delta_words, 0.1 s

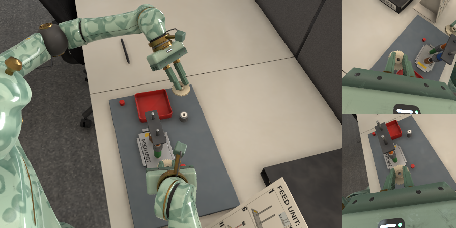R 15 734 362, -6 70 71, 100 0 9, 20. L 54 723 633, 47 70 -53, -75 0 -66, 19. Camera 866, 3 81 58, 100 -3 0

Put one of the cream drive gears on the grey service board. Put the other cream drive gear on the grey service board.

R down 46 near 1 tipaway 0 close 20 L right 15 down 47 away 23 tipaway 0 close 19
